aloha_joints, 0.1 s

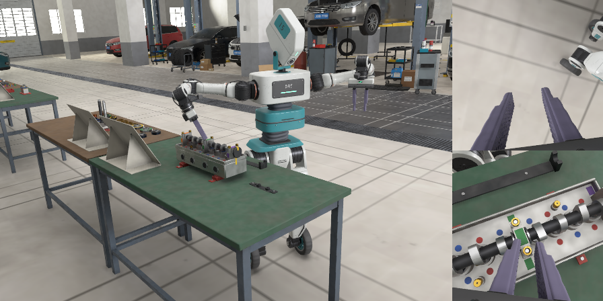R joints 83 129 -81 106 120 -96 -100, 165 -519 192, 8 41 -91, 98 -18 1, 22. L joints 116 74 -90 120 109 -108 3, 345 335 272, 0 0 -100, -72 -70 0, 44. Torso joints 385. Base. Camera 2135 -1108 763, -90 32 -30, 35 93 -5
[2.018, 1.298, -1.573, 2.092, 1.899, -1.879, 0.046, 0.34, 1.443, 2.246, -1.416, 1.856, 2.094, -1.677, -1.739, 0.17, 0.385, 0.000, 0.000, 0.000]

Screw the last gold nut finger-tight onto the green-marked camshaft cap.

[2.017, 1.298, -1.573, 2.092, 1.899, -1.879, 0.046, 0.34, 1.436, 2.236, -1.404, 1.875, 2.072, -1.681, -1.754, 0.17, 0.385, 0.000, 0.000, 0.000]
